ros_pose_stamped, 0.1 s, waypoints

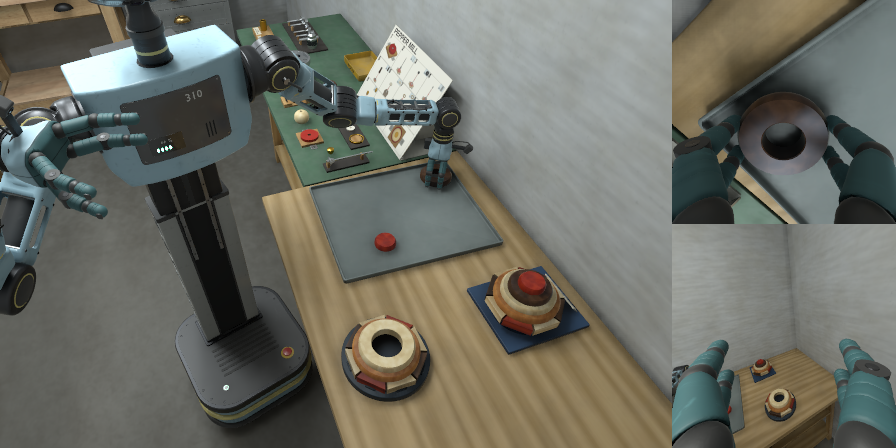R 398 -151 607, 65 76 -7, 75 -65 -11, 112, tips 19 -66 131, 19 66 131, -19 66 131, -19 -66 131. L 174 698 30, 0 -1 -100, 64 -77 0, 84, tips 19 50 131, 19 -51 132, -19 -51 131, -19 50 131. Base. Camera 957 -162 984, -59 36 -72, 54 84 -2
right_pose: {position: {x: 0.3977, y: -0.1512, z: 0.6071}, orientation: {x: -0.681, y: -0.268, z: -0.602, w: 0.318}}
right_gripper: {position: 0.1117}
right_thumb: {thumb_x: 0.0186, thumb_y: -0.0658, thumb_z: 0.1312}
right_index: {index_x: 0.0186, index_y: 0.0657, index_z: 0.1312}
right_middle: {middle_x: -0.0186, middle_y: 0.0657, middle_z: 0.1312}
right_ring: {ring_x: -0.0186, ring_y: -0.0657, ring_z: 0.1312}
left_pose: {position: {x: 0.1740, y: 0.6977, z: 0.0300}, orientation: {x: 0.940, y: 0.342, z: -0.002, w: 0.002}}
left_gripper: {position: 0.0844}
left_thumb: {thumb_x: 0.0191, thumb_y: 0.0498, thumb_z: 0.1313}
left_index: {index_x: 0.0186, index_y: -0.0508, index_z: 0.1317}
left_middle: {middle_x: -0.0186, middle_y: -0.0506, middle_z: 0.1314}
left_ring: {ring_x: -0.0186, ring_y: 0.0497, ring_z: 0.1315}
base: {forward: 0.0000, left: 0.0000, turn_left: 0.000}

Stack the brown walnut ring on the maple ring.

right_pose: {position: {x: 0.3978, y: -0.1515, z: 0.6071}, orientation: {x: -0.681, y: -0.268, z: -0.603, w: 0.318}}
left_pose: {position: {x: 0.1744, y: 0.6973, z: 0.0545}, orientation: {x: 0.940, y: 0.340, z: -0.003, w: -0.003}}
left_gripper: {position: 0.0695}
left_thumb: {thumb_x: 0.0181, thumb_y: 0.0365, thumb_z: 0.1323}
left_index: {index_x: 0.0186, index_y: -0.0274, index_z: 0.1317}
left_middle: {middle_x: -0.0186, middle_y: -0.0257, middle_z: 0.1314}
left_ring: {ring_x: -0.0186, ring_y: 0.0253, ring_z: 0.1314}
base: {forward: 0.0000, left: 0.0002, turn_left: 0.000}
